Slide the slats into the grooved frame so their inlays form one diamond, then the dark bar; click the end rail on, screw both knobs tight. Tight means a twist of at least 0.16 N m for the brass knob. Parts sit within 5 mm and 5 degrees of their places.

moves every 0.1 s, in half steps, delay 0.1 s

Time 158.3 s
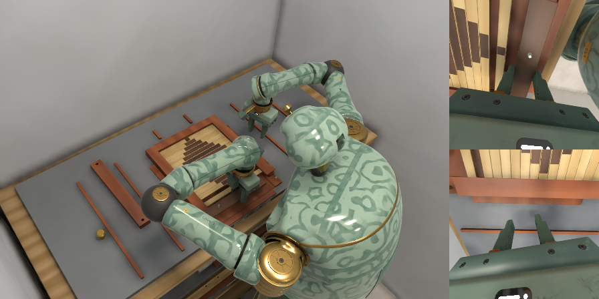C549 R541760497500600500420500560040e604717532 L527767434500600499562499421035e471706386

L531530513
L512536506
L498532507
L490524510
L484514518
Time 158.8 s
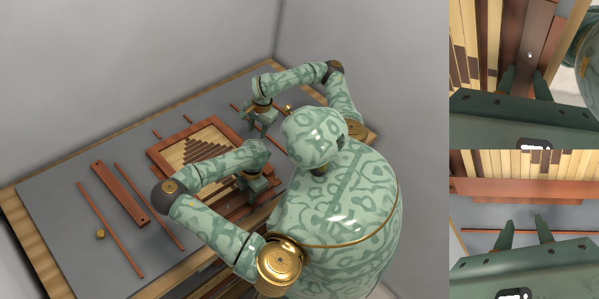C549 R542760497500600500420500560040e604717532 L532775438501600499562498422035e475712394

L479506522e496520498
L475504526
L478502523501506502510
L481502515503508503503
hold
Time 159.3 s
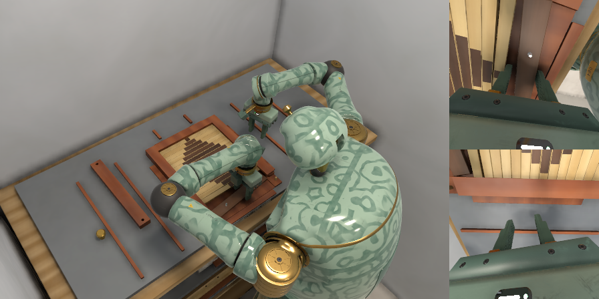C549 R541760497500600500420500560040e604717532 L528775443502600499563498423045e475714394

hold
hold
hold
L497498500501500502500
L498496501505500503500
L498494501508500506500
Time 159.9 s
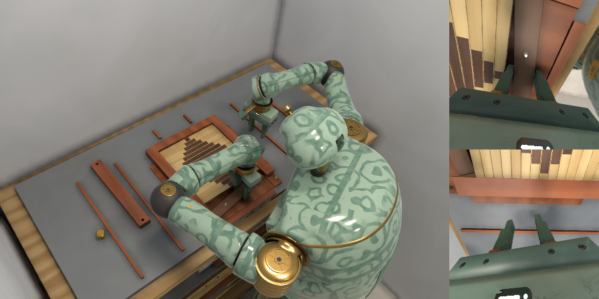C549 R542760497500600500420500560040e604717532 L528775443501600500562499422040e475715394

L498492501513500510500
L498490501517502515500
L498488501521500516500
L498488501520500515500
L499490498514500511500
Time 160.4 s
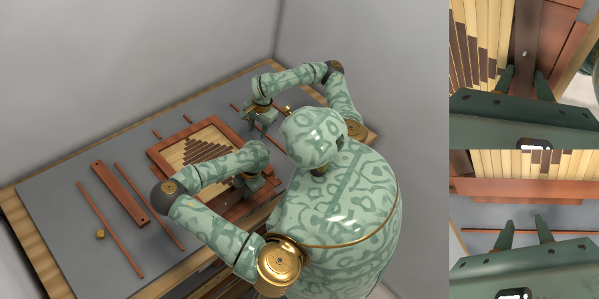C549 R541760496500600500420500560040e604717532 L528773443491599514562517423040e475712394

L497494500510500510500
L495496504
L492498509
L489498514
L485498517
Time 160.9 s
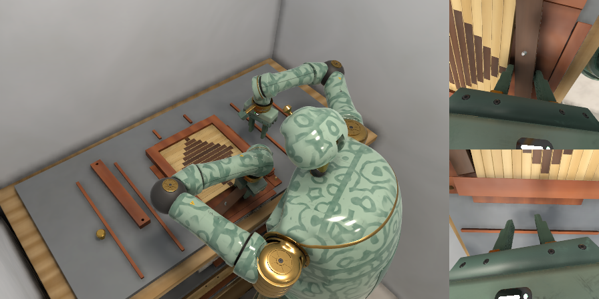C549 R542760496500600500420500560040e604717532 L528773443486597519561524424041e475710394

L482496520
R498502501 L481496521
L481496521504502505507
hold
L483484517
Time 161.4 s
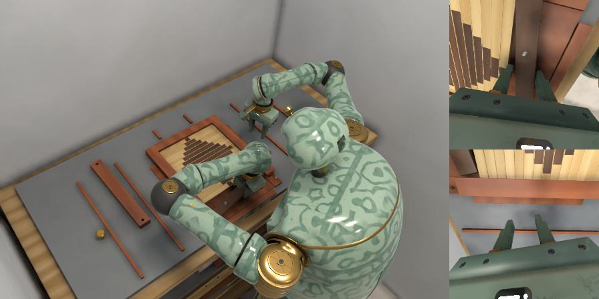C549 R542760496500600500420500560040e604717532 L527773444488598517561521423044e475710394

L484466515508500506510
L476440512506504508508e496464485
L473428502504512505500
L454444494498524501500
L431472492494534502500
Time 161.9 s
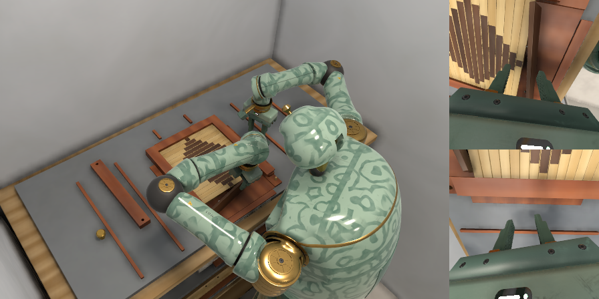C549 R541761497500600500420500560040e604717532 L523762446486597519557524422052e474704391

L415492494494538502500
L414498496494538502500
L414498496491538502500
L415498494491538502500
L415500494494540502500e487540462
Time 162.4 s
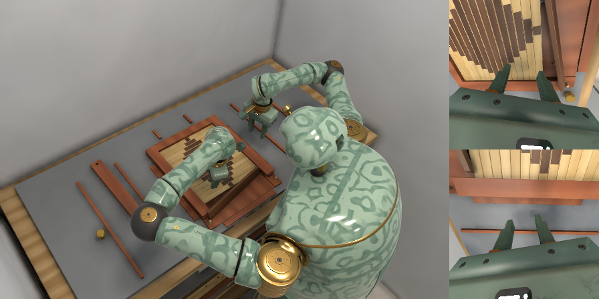C549 R541760496500600500420500560040e604717532 L500758444492598517525518405052e466711376

L415500494494540502500e491538466
L415500494493538501500e495530478
L417500496493538501500
L414500496494538502500
L414498496493540504500
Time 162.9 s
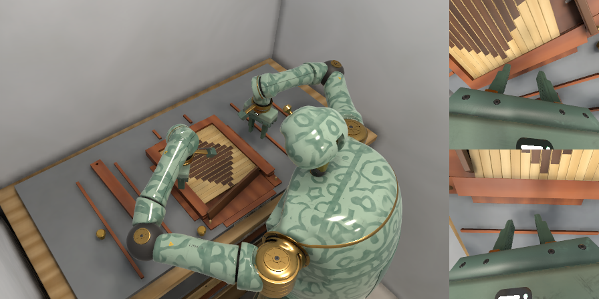C549 R541761496500600500420500560040e604717532 L477759443498599513490513401052e464720368

L415498494493540504500
L417500496494538502500
L415498497494538502500
L415498497494538502500
L414498496493540504500
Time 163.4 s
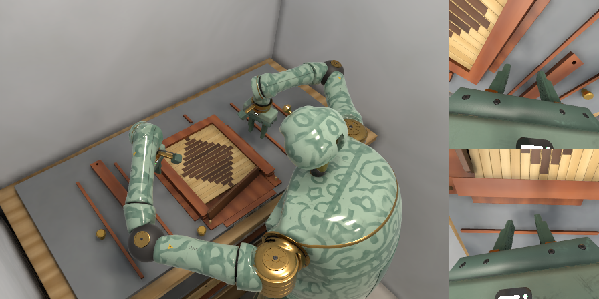C549 R541760496500600500420500560040e604717532 L454759441500600507455507411052e464723368

L414498496493540504500
L417498496494538502500
L422498496495536504500
L441498497495528504500
L460496499497518503500
